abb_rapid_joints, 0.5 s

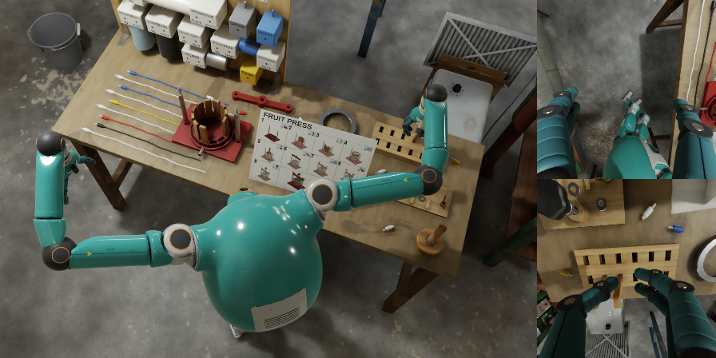R joints 122 133 -105 84 -83 97 106, 221 -697 172, 0 0 -100, 67 74 0, 22, tips 0 -20 145, 12 19 147, -12 19 146. L joints 110 108 -67 98 -68 113 -30, 361 470 315, 1 0 -100, 64 -77 1, 126, tips 0 75 145, 12 -74 147, -12 -74 147. Torso joints 457. Base. Camera -491 189 1771, 40 -18 -90, -35 -94 3
T_ROB_R: MoveAbsJ [121.8,132.8,-105.4,83.5,-82.7,97.3,106.2], vmax, fine, tool0;
T_ROB_R: g_MoveTo 21.6;
T_ROB_R: Set_thumb [0.0,-20.0,145.5];
T_ROB_R: Set_index [11.5,18.7,146.6];
T_ROB_R: Set_middle [-11.5,18.7,146.3];
T_ROB_L: MoveAbsJ [109.9,107.8,-66.8,97.7,-68.1,113.3,-29.6], vmax, fine, tool0;
T_ROB_L: g_MoveTo 126.1;
T_ROB_L: Set_thumb [0.0,75.1,145.4];
T_ROB_L: Set_index [11.5,-74.0,146.6];
T_ROB_L: Set_middle [-11.5,-74.0,146.6];
Set_torso [457.1];
Set_base [0.0,0.0,0.0];

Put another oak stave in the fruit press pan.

T_ROB_R: MoveAbsJ [120.5,123.2,-107.1,65.4,-79.9,96.7,96.6], vmax, fine, tool0;
T_ROB_R: g_MoveTo 21.8;
T_ROB_R: Set_index [11.5,18.8,146.5];
T_ROB_R: Set_middle [-11.5,18.4,146.3];
Set_base [-0.1,-0.1,0.0];
